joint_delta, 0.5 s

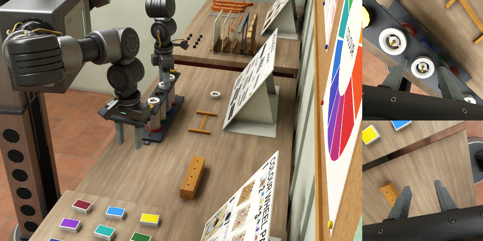R joints 129 61 -123 133 -79 14 85, 381 -391 182, 0 0 -100, -96 29 0, 44. L joints 110 11 -110 121 -66 9 39, 417 83 134, 0 0 -100, 36 -93 0, 58. Torso joints 719. Base. Camera 600 -1370 860, -7 85 -52, 100 9 2

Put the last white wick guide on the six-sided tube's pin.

R499498500498501500500500 L545554486445491564423500 B500500500
